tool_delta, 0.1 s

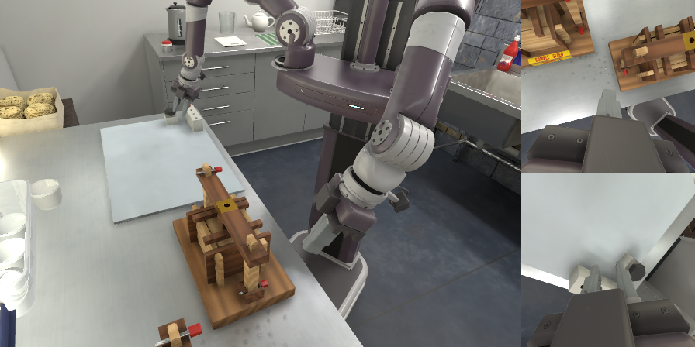R -298 564 1207, -33 94 11, -90 -35 25, 28. L 106 422 387, -42 91 -1, -3 0 100, 0. Base. Camera 673, 2 58 81, 100 -4 0

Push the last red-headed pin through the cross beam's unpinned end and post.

R479506503508499497500 L500499501 B500500500
